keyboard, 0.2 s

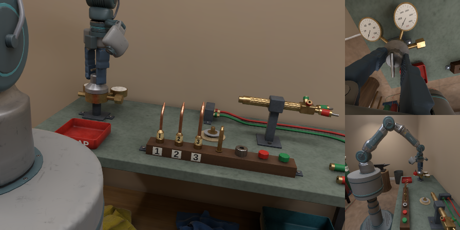R -199 278 983, -1 100 -1, 73 0 -68, 37. Camera 404, 3 36 93, 100 -9 0

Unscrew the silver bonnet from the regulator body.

> d3 w4 q15 x37
